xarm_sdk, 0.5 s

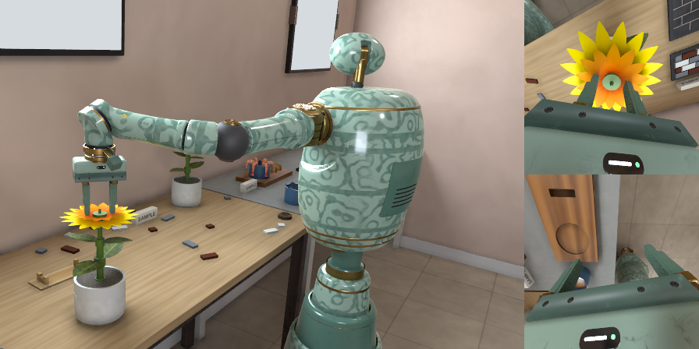R 405 -537 986, 0 0 -100, -87 -49 0, 110. L 202 764 1078, 0 0 -100, 35 94 0, 44. Base. Camera -810 1314 1508, 65 -71 -28, -71 -70 9
right.set_servo_cartesian([404.8, -536.8, 985.9, 179.9, -0.1, -60.6])
right.set_gripper_position(850)
left.set_servo_cartesian([201.6, 763.7, 1077.8, -179.9, 0.0, 159.7])
left.set_gripper_position(342)
base.move(0.0, 0.0, 0.0)

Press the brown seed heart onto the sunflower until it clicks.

right.set_servo_cartesian([404.9, -536.4, 986.1, 179.9, -0.1, -60.6])
left.set_servo_cartesian([229.8, 717.2, 1121.8, -180.3, -0.2, 157.7])
left.set_gripper_position(444)
base.move(0.0, -0.1, 0.0)
